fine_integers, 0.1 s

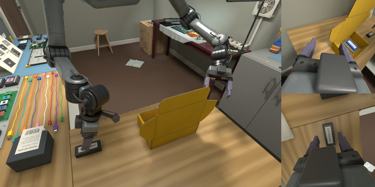R 452 -353 934, -8 -36 -93, -98 21 0, 64. L 595 202 1029, 59 -70 -40, -76 -65 1, 80. Base. Camera 847 -343 1437, -66 40 -64, 53 85 0
45242,-35255,93430,17758,-22035,3351,6385,59479,20175,102864,20883,-9540,13567,7976,0,0,0

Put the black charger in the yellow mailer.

45241,-35254,91331,17781,-22014,3363,6385,59493,20172,102872,20882,-9542,13572,7977,-8,-2,-1
